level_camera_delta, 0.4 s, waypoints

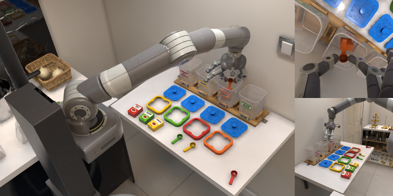R 291 1041 1228, -1 98 18, -96 -6 27, 24, tips 0 -26 176, 30 113 166, 0 21 178, -30 113 166. Camera 1193, -8 67 74, 99 11 0

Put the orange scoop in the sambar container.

R499513500500500500485t500502499i500500500m500496499r500500500
